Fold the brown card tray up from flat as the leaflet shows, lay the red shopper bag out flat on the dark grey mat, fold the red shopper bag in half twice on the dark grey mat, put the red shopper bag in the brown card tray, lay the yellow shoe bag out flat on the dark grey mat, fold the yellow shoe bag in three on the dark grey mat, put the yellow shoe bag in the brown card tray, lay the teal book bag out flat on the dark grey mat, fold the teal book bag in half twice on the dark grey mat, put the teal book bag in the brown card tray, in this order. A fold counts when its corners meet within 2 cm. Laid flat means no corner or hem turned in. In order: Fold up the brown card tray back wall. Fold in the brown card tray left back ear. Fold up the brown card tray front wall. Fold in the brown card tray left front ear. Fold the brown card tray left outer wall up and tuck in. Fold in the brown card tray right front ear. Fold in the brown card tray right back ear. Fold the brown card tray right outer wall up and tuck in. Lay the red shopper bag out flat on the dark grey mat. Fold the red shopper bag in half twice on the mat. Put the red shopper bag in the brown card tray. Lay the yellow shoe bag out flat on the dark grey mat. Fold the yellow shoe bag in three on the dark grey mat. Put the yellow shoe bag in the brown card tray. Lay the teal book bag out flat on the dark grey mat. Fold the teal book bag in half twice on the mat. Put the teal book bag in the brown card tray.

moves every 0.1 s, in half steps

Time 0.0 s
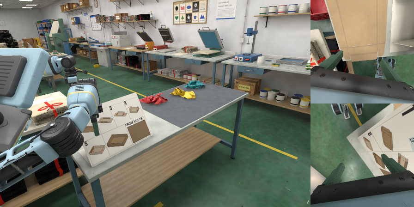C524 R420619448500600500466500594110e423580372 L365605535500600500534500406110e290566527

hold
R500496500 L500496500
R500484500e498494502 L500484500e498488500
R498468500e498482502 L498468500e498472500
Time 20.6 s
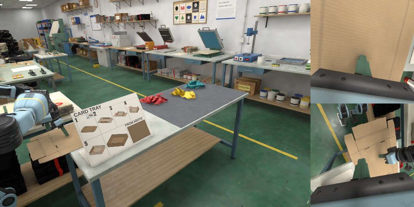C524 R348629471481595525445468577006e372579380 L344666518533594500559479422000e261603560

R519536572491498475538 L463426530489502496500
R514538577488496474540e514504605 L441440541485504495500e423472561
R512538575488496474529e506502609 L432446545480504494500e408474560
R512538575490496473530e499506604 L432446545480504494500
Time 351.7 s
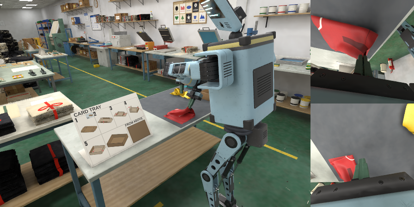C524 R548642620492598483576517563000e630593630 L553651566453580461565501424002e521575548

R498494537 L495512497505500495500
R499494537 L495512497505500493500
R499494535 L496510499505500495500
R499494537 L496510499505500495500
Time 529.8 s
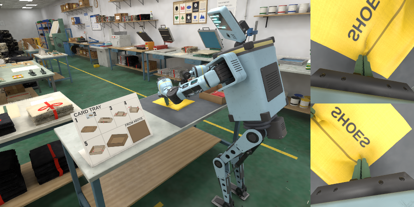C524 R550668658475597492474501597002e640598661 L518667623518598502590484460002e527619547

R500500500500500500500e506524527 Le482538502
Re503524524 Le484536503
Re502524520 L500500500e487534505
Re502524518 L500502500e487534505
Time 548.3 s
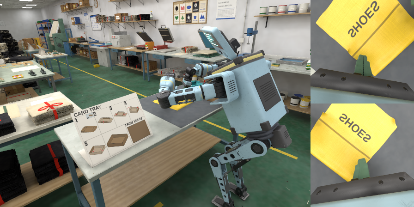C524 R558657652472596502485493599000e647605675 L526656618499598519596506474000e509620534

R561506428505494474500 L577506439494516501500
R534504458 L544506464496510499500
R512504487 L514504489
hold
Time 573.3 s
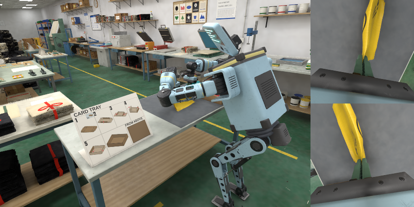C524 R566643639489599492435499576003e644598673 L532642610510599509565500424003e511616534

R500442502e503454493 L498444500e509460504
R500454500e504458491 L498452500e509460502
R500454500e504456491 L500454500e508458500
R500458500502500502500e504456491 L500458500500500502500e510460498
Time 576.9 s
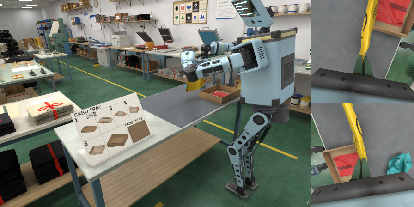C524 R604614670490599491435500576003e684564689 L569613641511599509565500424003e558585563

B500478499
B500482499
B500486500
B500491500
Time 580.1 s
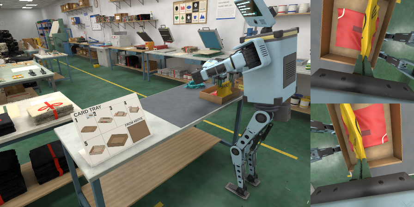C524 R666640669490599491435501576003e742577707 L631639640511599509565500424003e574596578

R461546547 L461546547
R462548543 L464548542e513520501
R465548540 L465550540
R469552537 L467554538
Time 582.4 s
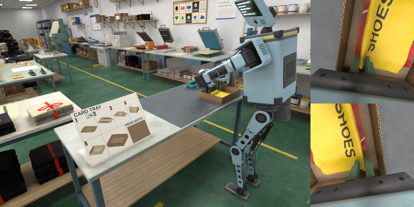C524 R649666689489599491435500576016e729588703 L615665660510599509565500424016e581603583

R490462512500500500504e496476509 L490462510500500500503
R498444502e504468511 L500446500
R508434490500500500509e513468512 L508434490498500500510
R519428476e523466512 L520426477
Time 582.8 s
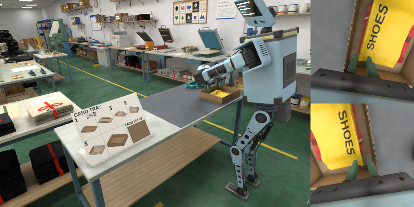C524 R649654690489599491435500576029e730582706 L614653660510599509565500424029e579598584

R531426463500500500511 L531424463500500498511
R538422457 L536424456
R536428458 L536430458
R523458473 L523458473
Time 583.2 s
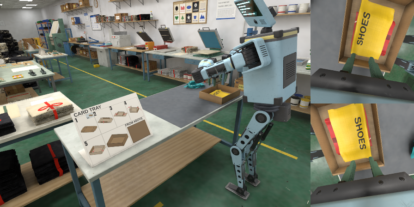C524 R656638681489599491435499576040e736575708 L621637651510599510565501424040e575594582

L509486492
R500500500
hold
R500500500
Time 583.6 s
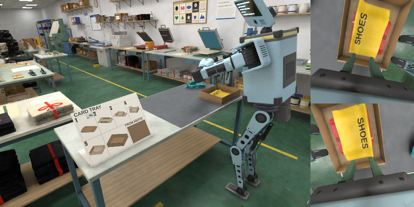C524 R657636680489599491435500576040e737575708 L622635651511599509565500424040e575594582

hold
hold
hold
R500500498
R500500498
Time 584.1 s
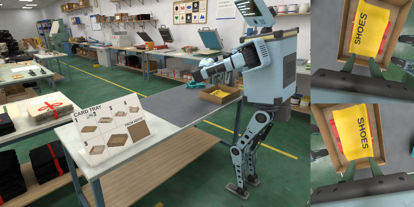C524 R657636680489599491435500576040e737575708 L622635650511599509565500424040e575594582

hold
hold
R481500545512472500500
R461498590522446497500
R453498608526438497500
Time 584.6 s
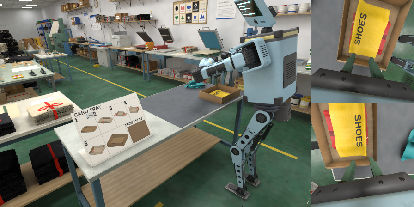C524 R653636689491600497422495562040e733573708 L623635650511599509565500424040e575594582

R455502607526438497500
R456510601524442497500
R455522599522446496500 L500500500
R457536599519450494500
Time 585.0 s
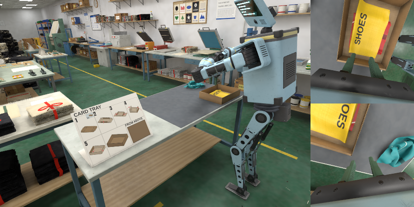C524 R644638709492599509404490526040e724572707 L622635650511599509565500424040e575593582

R458544594517452494503
R460552592517454494500
R463554587515456493500
R466550581513460493500
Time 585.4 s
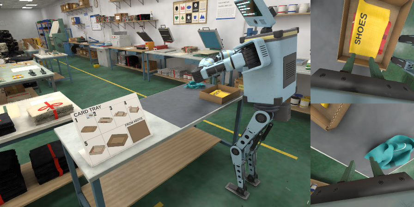C524 R635649732493598519401495485043e712576703 L622635651511599509565500424040e575594582

R466546574513464495500
R473536559511472496500
R487518527506486499500
hold
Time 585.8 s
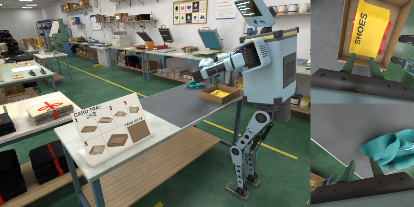C524 R629656744491597524406500465043e700580698 L622635651511599509565500424040e575594582

hold
hold
R504530501500500502503
R509558504499500504500
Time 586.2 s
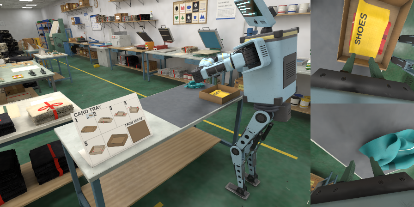C524 R630659744490597524406499465046e701582697 L622635650511599509565500424040e575593582

R509562502499500504500
R502546502
R500532500
R500524498
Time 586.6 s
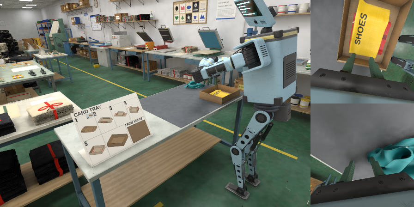C524 R631669744488596524406497465046e699588694 L622635651511599509565500424040e575593582

R502516500
hold
hold
hold
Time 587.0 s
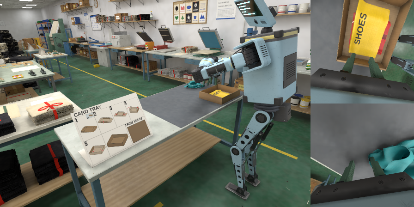C524 R631670744487596524406496465046e698588694 L622635650511599509565500424040e575594582

R502510500498500498500
R502508500498500500500
hold
hold
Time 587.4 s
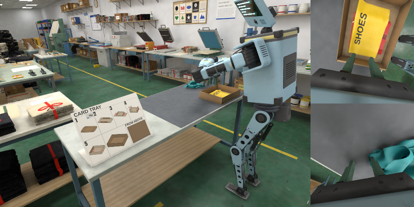C524 R631670744487596523406495465046e699588694 L622635650511599509565500424040e575594582

R498508498500500500495
R493508497500500500488
R491508496498500500500
R491506496498500502491
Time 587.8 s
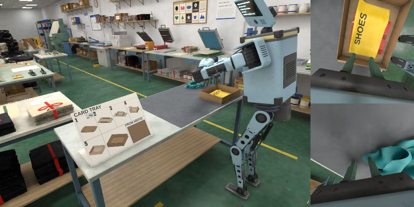C524 R630670744486596523406495465034e698588693 L623635650511599509565500424040e575594582

R489506494499500504500
R491506496498500502491
R487508495498500502500
R489508496498500502484
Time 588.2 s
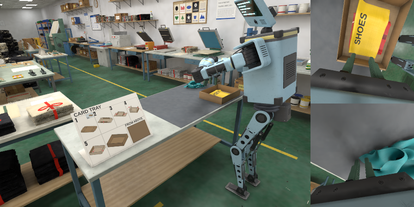C524 R628670744484596522406493465016e697589693 L622635650511599509565500424040e575594582

R489508494
R495508497
R493508495
R493508495
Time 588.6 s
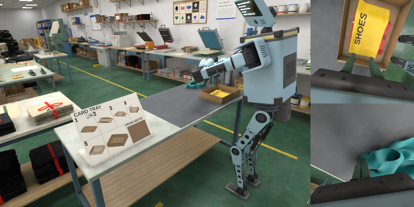C524 R626670743483596522407492465001e695589691 L623635650511599509565500424040e575594582

R493508495
R495504495
R495482495500500498500
R497458496501500496500
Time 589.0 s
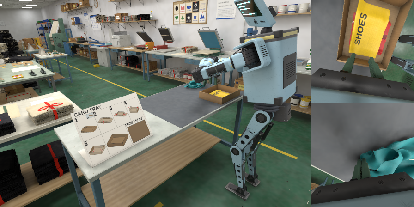C524 R626669742484596521407492465001e696588692 L622635650511599509565500424040e575594582

R498440500503500495500
R502444500503500493500
R502466498
hold
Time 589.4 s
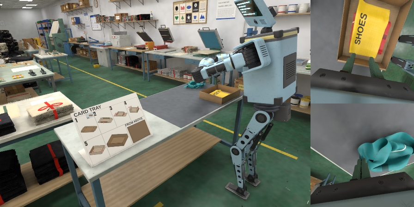C524 R625658742488596523406496465001e698581696 L622635650511599509565500424040e575593582

R500502502
hold
hold
R497458495500512510500 L484498493502504500500
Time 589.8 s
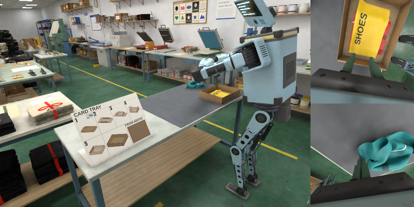C524 R626658743488596523406497465001e698582696 L622635651511599509565500424040e575593582

R494416491501524522500 L470496486504508499500
R492396493501526526500 L464494483504510499500
R494402491499526527500 L466496483504512497500
R492400493499528527500 L464496485504512497500
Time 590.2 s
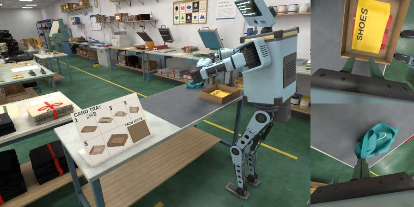C524 R624637741475593527404479483001e711572704 L615634647513599511559502419040e571592575

R492400493499528527500 L462496485504510497500
R492400489497526527500e538458515 L462496485505510497500
R489402486497526527500 L462496485505510497500
R483404479496524527500 L461498490505510497500e485486466
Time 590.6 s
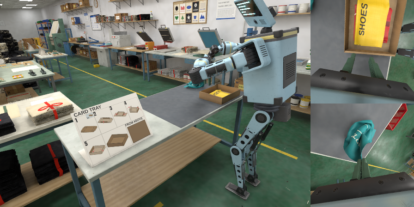C524 R622615739463587533409460503001e719563707 L607633644516598513552503415040e567591567

R480410473492524528500 L458502494507510496500
R475412466488524529500 L453504500509510496500
R471414457486522530500 L453504502511510494500
R468412454486522531500 L452504504511510494500
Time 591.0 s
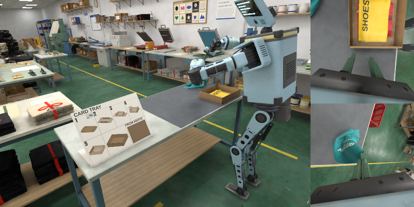C524 R617596731451580534422442522001e721558708 L597633644521596518545507411040e565589560

R468412456484522532500 L452506504511512494500
R470416455484522530500 L454506503511512494500
R470414455484522530500 L452506504511510492500
R470416455484522530500 L451504502511510492500
